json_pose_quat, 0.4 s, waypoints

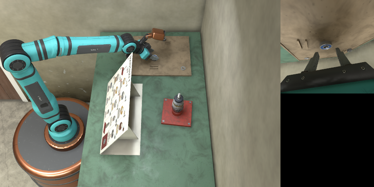R 634 282 47, 61 30 -73, -44 90 0, 55. Base. Camera 653 -892 1399, -5 55 -83, 100 4 -4
{"arm": {"position": [0.634, 0.282, 0.047], "rotation": [0.359, -0.209, 0.906, 0.085], "gripper": 0.055}, "base": [0.000, 0.000, 0.000]}

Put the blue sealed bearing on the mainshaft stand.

{"arm": {"position": [0.636, 0.283, 0.028]}}
